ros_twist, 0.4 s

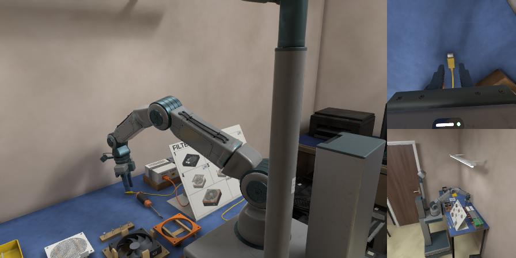R 679 118 37, -10 -8 -99, 69 -72 -1, 29. Base. Camera -327 590 612, 73 -62 -28, -66 -75 -3

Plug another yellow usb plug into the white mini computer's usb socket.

twist: {linear: {x: -0.003, y: -0.003, z: -0.049}, angular: {x: -0.02, y: 0.00, z: 0.01}}
gripper: {position: 0.029}
cmd_vel: {linear: {x: 0.000, y: 0.000}, angular: {z: 0.000}}
